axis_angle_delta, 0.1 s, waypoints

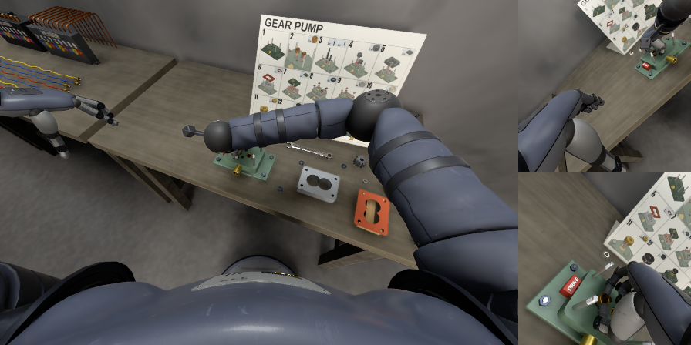R 509 74 908, 3 -5 -100, 96 -26 4, 6, tips 18 32 106, 19 61 108, 7 45 62, -10 42 56, -22 42 51. L 400 399 1093, 0 0 -100, -87 50 0, 96, tips 15 12 123, 21 -106 124, 4 -106 125, -13 -107 122, -28 -104 102. Base. Head 1 58. Camera 119 2 1405, 52 1 -85, 2 -100 0

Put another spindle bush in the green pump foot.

right position: 0.0 0.0 -0.2; rotation: -0.75 -0.66 -0.02 0.6; gripper: 0.0; thumb: 0.1 1.0 -0.5; index: 0.1 -1.0 -0.5; middle: 0.0 -0.1 0.1; ring: 0.0 0.0 0.0; little: 0.1 -0.1 0.1
left position: 0.0 0.0 0.1
base: 0.0 0.0 0.0
